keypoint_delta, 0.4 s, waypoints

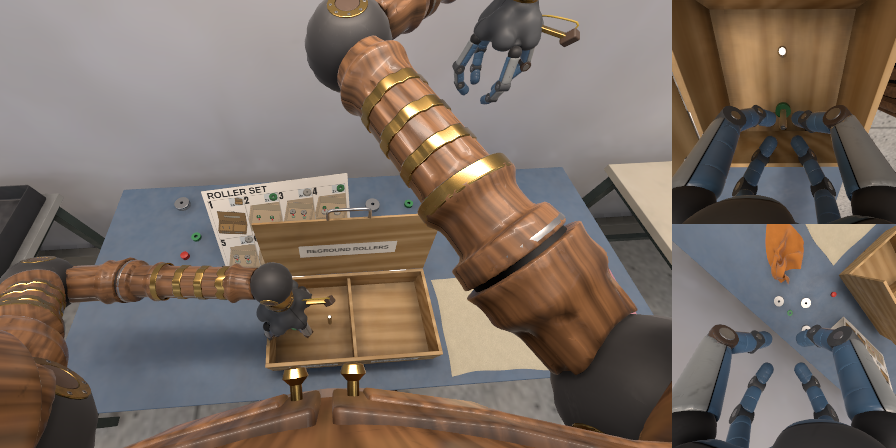R 343 422 632, 0 100 0, -100 0 -7, 54, tips 0 -37 179, 37 0 179, 0 37 179, -37 0 179. L -122 827 192, 0 100 0, 75 0 -66, 38, tips 0 29 179, 29 0 178, 0 -29 179, -28 0 178. Base. Camera 924, 0 86 52, 100 0 0

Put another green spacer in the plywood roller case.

R500500500505499500496499499t500500500i500500500m500500500r500500500 L470448505513499488484499512t500512500i512500500m500488500r488500500
